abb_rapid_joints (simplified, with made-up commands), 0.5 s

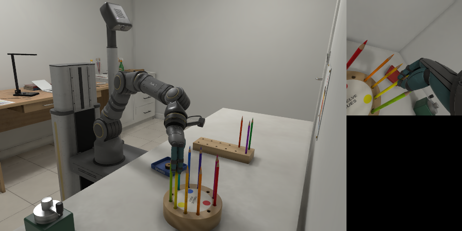R joints 2 26 -17 74 -40 48 64, 586 -236 939, 13 -26 -96, 47 -83 29, 0, tips 12 34 104, 20 46 105, 5 45 105. Torso joints 356. Base. Camera 891 -728 1252, -52 80 -28, 83 55 3
MoveAbsJ [1.5,25.5,-17.0,73.6,-40.2,48.2,64.2], v10, fine, tool0;
g_MoveTo 0.0;
Set_thumb [12.5,33.8,104.1];
Set_index [20.1,46.2,105.3];
Set_middle [5.0,45.0,104.9];
Set_torso [355.9];
Set_base [0.0,0.0,0.0];

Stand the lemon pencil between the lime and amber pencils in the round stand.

MoveAbsJ [2.5,26.2,-16.8,72.0,-39.3,48.4,62.9], v20, fine, tool0;
g_MoveTo 20.3;
Set_thumb [12.7,23.2,105.0];
Set_index [20.5,55.9,105.2];
Set_middle [5.0,56.2,105.5];
Set_base [-0.1,0.0,0.0];
